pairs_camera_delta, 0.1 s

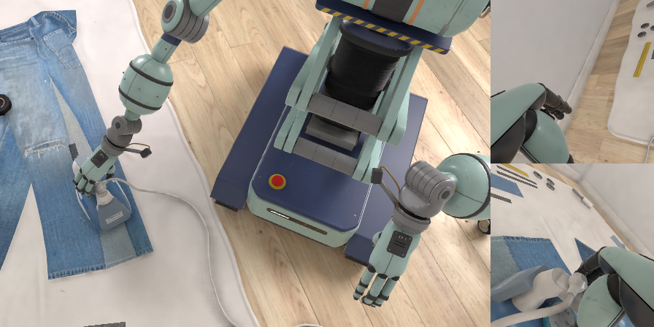R -418 61 1343, -26 49 83, -65 55 -52, 54, tips 15 12 124, 21 81 125, 4 81 125, -13 82 122. L 240 204 916, -9 49 87, 38 -79 48, 96, tips 15 12 123, 21 -106 124, 4 -106 125, -13 -107 122. Camera 1347, 9 -49 -87

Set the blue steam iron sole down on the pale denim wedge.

R: position x=+5 y=-6 z=-11 grip=+1 thumb thumb_x=+0 thumb_y=+0 thumb_z=+0 index index_x=+0 index_y=+0 index_z=+0 middle middle_x=+0 middle_y=+0 middle_z=+0 ring ring_x=+0 ring_y=+0 ring_z=+0 | L: position x=+0 y=+0 z=+0 rotation rx=-0.1 ry=+0.0 rz=+0.0
